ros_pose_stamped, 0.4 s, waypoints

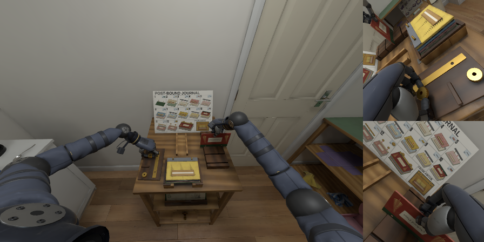R 657 4 138, 4 3 -100, 87 49 5, 0, tips 16 40 124, 21 53 126, 6 51 124, -13 48 121, -28 49 109. L 469 332 28, 0 -1 -100, -32 95 -1, 11, tips 17 -29 107, 17 -65 108, 6 -44 66, -10 -40 59, -21 -40 53. Base. Camera 132 28 632, 74 25 -63, 32 -95 0
right_pose: {position: {x: 0.6565, y: 0.0041, z: 0.1384}, orientation: {x: 0.504, y: 0.863, z: 0.023, w: 0.012}}
right_gripper: {position: 0.0000}
right_thumb: {thumb_x: 0.0162, thumb_y: 0.0401, thumb_z: 0.1236}
right_index: {index_x: 0.0212, index_y: 0.0525, index_z: 0.1258}
right_middle: {middle_x: 0.0058, middle_y: 0.0505, middle_z: 0.1243}
right_ring: {ring_x: -0.0130, ring_y: 0.0477, ring_z: 0.1215}
right_little: {little_x: -0.0279, little_y: 0.0492, little_z: 0.1093}
left_pose: {position: {x: 0.4694, y: 0.3315, z: 0.0279}, orientation: {x: 0.164, y: -0.986, z: 0.004, w: 0.000}}
left_gripper: {position: 0.0105}
left_thumb: {thumb_x: 0.0175, thumb_y: -0.0287, thumb_z: 0.1066}
left_index: {index_x: 0.0175, index_y: -0.0646, index_z: 0.1081}
left_middle: {middle_x: 0.0064, middle_y: -0.0438, middle_z: 0.0660}
left_ring: {ring_x: -0.0095, ring_y: -0.0402, ring_z: 0.0592}
left_little: {little_x: -0.0212, little_y: -0.0401, little_z: 0.0532}
base: {forward: 0.0000, left: 0.0000, turn_left: 0.000}

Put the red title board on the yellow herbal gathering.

right_pose: {position: {x: 0.6485, y: 0.0058, z: 0.1819}, orientation: {x: 0.341, y: 0.939, z: -0.032, w: -0.020}}
right_thumb: {thumb_x: 0.0211, thumb_y: 0.0768, thumb_z: 0.1018}
right_index: {index_x: 0.0191, index_y: 0.0275, index_z: 0.1130}
right_middle: {middle_x: 0.0051, middle_y: 0.0400, middle_z: 0.1185}
right_ring: {ring_x: -0.0116, ring_y: 0.0422, ring_z: 0.1186}
right_little: {little_x: -0.0278, little_y: 0.0491, little_z: 0.1093}
left_pose: {position: {x: 0.5025, y: 0.3433, z: 0.0218}, orientation: {x: 0.164, y: -0.987, z: 0.003, w: -0.001}}
left_gripper: {position: 0.0099}
left_thumb: {thumb_x: 0.0170, thumb_y: -0.0280, thumb_z: 0.1063}
left_index: {index_x: 0.0175, index_y: -0.0625, index_z: 0.1071}
left_middle: {middle_x: 0.0064, middle_y: -0.0437, middle_z: 0.0705}
left_ring: {ring_x: -0.0102, ring_y: -0.0409, ring_z: 0.0629}
left_little: {little_x: -0.0215, little_y: -0.0396, little_z: 0.0563}
base: {forward: 0.0000, left: 0.0000, turn_left: -0.001}
